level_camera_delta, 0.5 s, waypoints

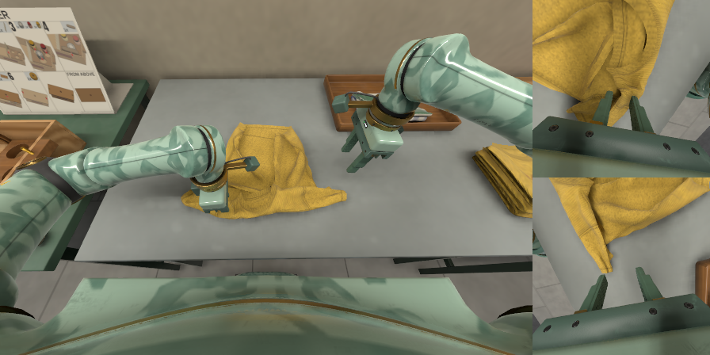R 204 352 256, -9 100 0, 0 0 100, 51. L -109 432 174, 0 100 -1, 11 -1 -99, 30. Base. Head 0 60. Camera 1272, 0 87 50, 100 0 0

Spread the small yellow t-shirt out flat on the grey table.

R500500500 L503515502 B500500500
